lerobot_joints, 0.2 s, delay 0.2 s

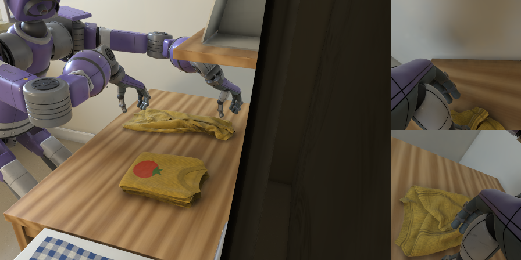R joints 118 15 -88 125 58 -68 51, 356 134 103, 0 0 -100, 45 89 0, 45, tips 15 17 124, 21 77 125, 4 77 125, -13 77 122. L joints 115 34 -79 74 44 -95 90, 672 265 94, 0 0 -100, -58 -82 0, 45, tips 15 -17 124, 21 -77 125, 4 -77 125, -13 -77 121. Torso joints 323. Base. Camera 947 -735 592, -32 81 -49, 92 39 3
{"right_j1.pos": 118.4, "right_j2.pos": 15.3, "right_j3.pos": -87.9, "right_j4.pos": 125.1, "right_j5.pos": 58.4, "right_j6.pos": -68.5, "right_j7.pos": 51.2, "right_grip.pos": 47, "right_thumb_x.pos": 15.1, "right_thumb_y.pos": 16.6, "right_thumb_z.pos": 124.4, "right_index_x.pos": 21.2, "right_index_y.pos": 76.6, "right_index_z.pos": 125.3, "right_middle_x.pos": 4.1, "right_middle_y.pos": 76.9, "right_middle_z.pos": 125.5, "right_ring_x.pos": -12.9, "right_ring_y.pos": 77.3, "right_ring_z.pos": 121.9, "left_j1.pos": 114.9, "left_j2.pos": 34.2, "left_j3.pos": -79.1, "left_j4.pos": 73.5, "left_j5.pos": 44.3, "left_j6.pos": -94.9, "left_j7.pos": 89.9, "left_grip.pos": 47, "left_thumb_x.pos": 15.3, "left_thumb_y.pos": -16.7, "left_thumb_z.pos": 124.3, "left_index_x.pos": 20.8, "left_index_y.pos": -76.8, "left_index_z.pos": 125.3, "left_middle_x.pos": 3.9, "left_middle_y.pos": -76.8, "left_middle_z.pos": 124.9, "left_ring_x.pos": -12.5, "left_ring_y.pos": -77.2, "left_ring_z.pos": 121.5, "t1.pos": 323.1, "forward.pos": 0.0, "left.pos": 0.0, "turn_left.pos": 0.0}

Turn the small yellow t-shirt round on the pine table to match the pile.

{"right_j1.pos": 118.4, "right_j2.pos": 15.1, "right_j3.pos": -87.9, "right_j4.pos": 124.9, "right_j5.pos": 58.4, "right_j6.pos": -68.5, "right_j7.pos": 51.1, "right_grip.pos": 47, "right_thumb_x.pos": 15.2, "right_thumb_y.pos": 17.4, "right_thumb_z.pos": 124.3, "right_index_x.pos": 21.1, "right_index_y.pos": 75.8, "right_index_z.pos": 125.6, "right_middle_x.pos": 4.1, "right_middle_y.pos": 76.8, "right_middle_z.pos": 125.2, "right_ring_x.pos": -12.8, "right_ring_y.pos": 77.1, "right_ring_z.pos": 121.1, "left_j1.pos": 114.8, "left_j2.pos": 34.3, "left_j3.pos": -79.1, "left_j4.pos": 73.4, "left_j5.pos": 44.3, "left_j6.pos": -94.7, "left_j7.pos": 89.9, "left_grip.pos": 47, "left_thumb_x.pos": 15.2, "left_thumb_y.pos": -16.7, "left_thumb_z.pos": 124.2, "left_index_x.pos": 20.8, "left_index_y.pos": -77.0, "left_index_z.pos": 125.4, "left_middle_x.pos": 3.9, "left_middle_y.pos": -77.5, "left_middle_z.pos": 124.9, "left_ring_x.pos": -12.7, "left_ring_y.pos": -76.5, "left_ring_z.pos": 121.8, "t1.pos": 323.1, "forward.pos": -1.2, "left.pos": 26.9, "turn_left.pos": 0.8}
